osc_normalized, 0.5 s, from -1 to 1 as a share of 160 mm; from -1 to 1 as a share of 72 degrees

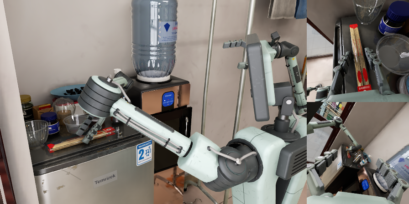R 362 -108 304, 35 94 -7, 86 -29 43, 116. L 566 400 27, 5 67 -74, 99 5 10, 46. Camera -274 661 467, 78 -52 -35, -55 -83 1

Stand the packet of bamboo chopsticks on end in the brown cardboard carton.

[0.000, 0.000, 0.000, 0.000, 0.000, 0.000, -1.00, 0.000, 0.000, 0.000, 0.000, 0.000, 0.000, 0.50]
